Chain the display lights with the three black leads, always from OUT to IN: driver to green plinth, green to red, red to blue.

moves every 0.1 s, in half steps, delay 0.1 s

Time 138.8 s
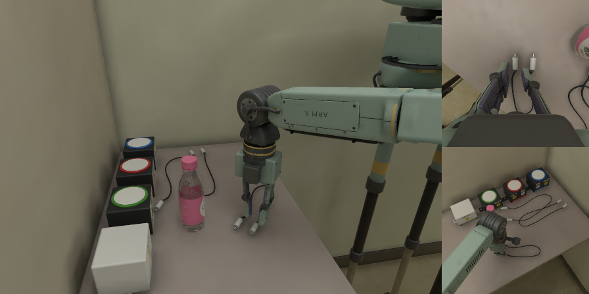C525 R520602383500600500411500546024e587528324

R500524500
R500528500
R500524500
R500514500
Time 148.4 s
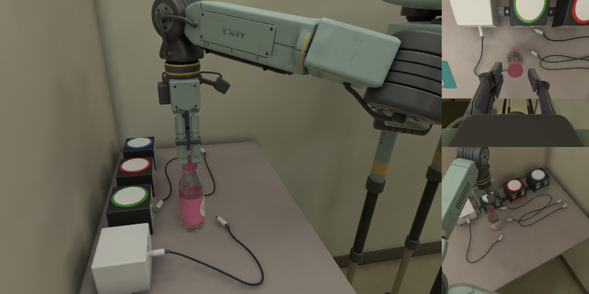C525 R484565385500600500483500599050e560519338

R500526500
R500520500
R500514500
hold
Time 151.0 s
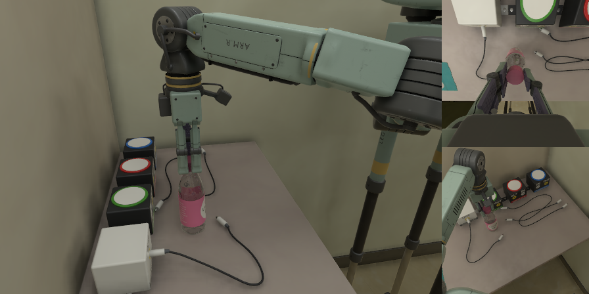C525 R485568379500600500483500599031e563521335

R504504470
R502506482
R501506492
R501504498
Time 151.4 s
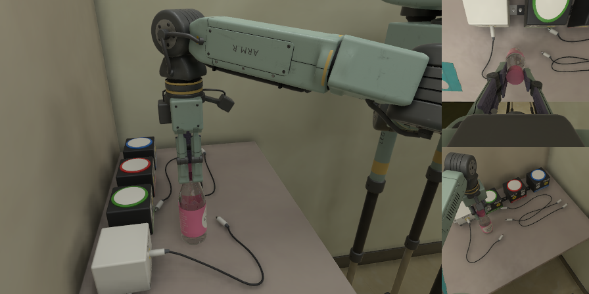C525 R486570374500600500483500599031e565522333

R501502498
hold
R500500500
hold
hold
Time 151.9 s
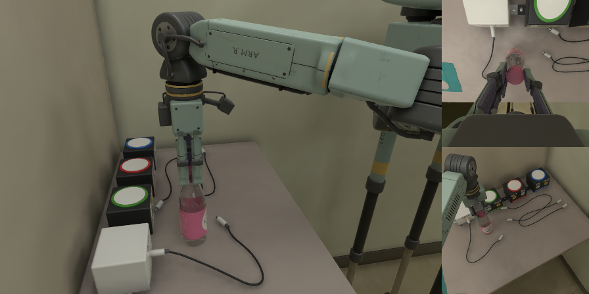C525 R486570374500600500483500599031e565522333

R502500501500500500519
hold
R500500500
hold
hold
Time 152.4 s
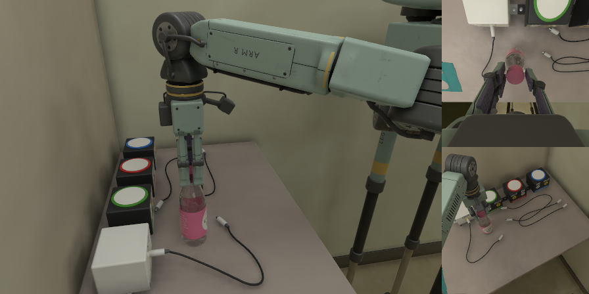C525 R486570374500600500483500599047e565522333

hold
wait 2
R500498500
R500492500
R500482500
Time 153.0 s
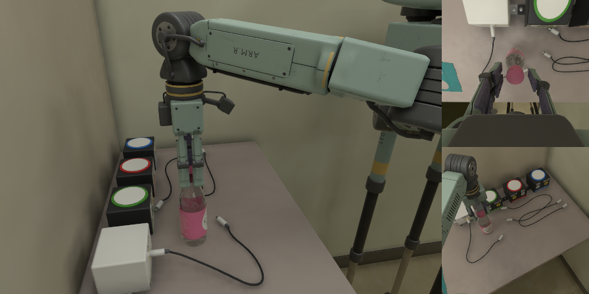C525 R486570374500600500483500599050e565522333

R500472500
R500466500
R500470500
R500478500
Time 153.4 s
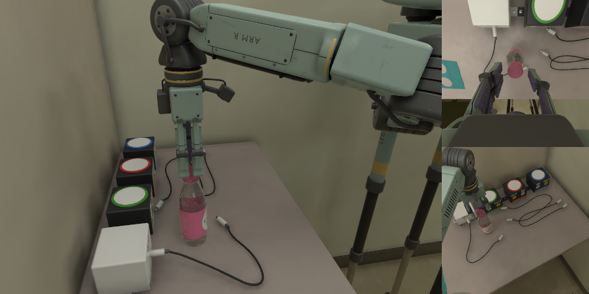C525 R486564374500600500483500599050e565520334

R500488500
hold
hold
R512500502500504500489
